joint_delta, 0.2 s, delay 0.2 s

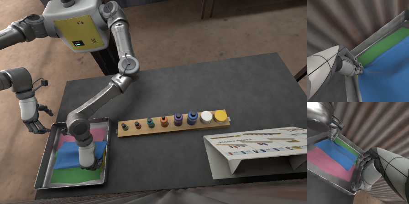R joints 95 55 -78 98 -112 72 -111, 668 -108 148, 4 0 -100, 100 -1 4, 69, tips 12 8 134, 25 93 135, 7 93 135, -11 94 132. L joints 74 28 -61 66 47 -70 53, 852 97 40, -2 1 -100, -100 1 2, 0, tips 17 -45 135, 26 -52 135, 6 -55 137, -11 -51 131. Torso joints 631. Base. Camera 983 454 759, -50 -7 -86, 8 99 -12

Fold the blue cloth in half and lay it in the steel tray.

R500500500500500500500501t500500499i500499500m500500500r500499500 L503492499477497517493500t503479492i496510496m500508496r500500500 B500500500
